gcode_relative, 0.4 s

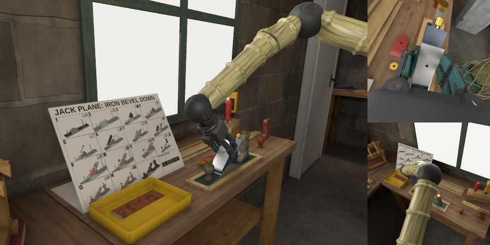R 781 -266 99, -36 -61 -71, -87 50 2, 49. Base. Camera 773 658 426, 17 -95 -26, -98 -18 3

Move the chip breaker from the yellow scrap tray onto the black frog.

G91 G1 X-1.4 Y-2.3 Z-3.5 A0.0 B0.0 C0.0 S39.4
